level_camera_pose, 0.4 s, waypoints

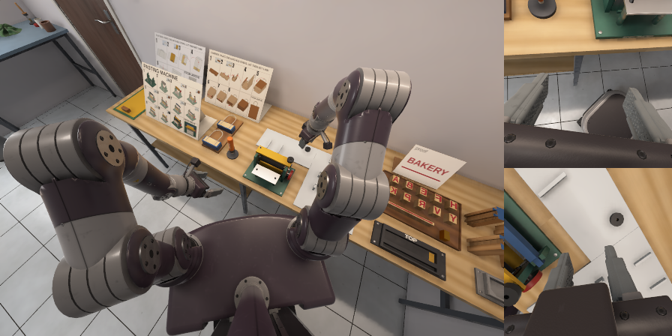R 248 603 490, 3 97 22, 82 -15 55, 42. L -166 627 297, 44 79 43, 71 -1 -70, 94. Base. Camera 758, 0 86 51, 100 0 0
R562651373503597522582485555042 L459657324544579543571499430094 B500500500

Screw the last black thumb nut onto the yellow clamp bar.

R572660385501600506543494590042
